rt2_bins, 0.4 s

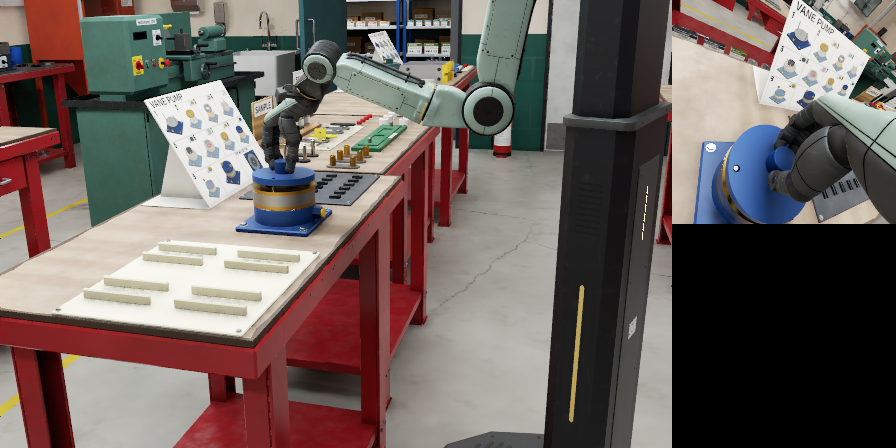R 550 165 133, 2 1 -100, 97 -25 2, 29, tips 19 31 148, 30 79 150, 8 79 150, -13 52 67. Base. Camera -507 1352 490, 58 -76 -30, -80 -60 -2

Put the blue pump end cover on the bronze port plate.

0 128 128 120 128 128 128 224 128 128 128 128 128 128 128 128 128 128 128 128 128 128 128
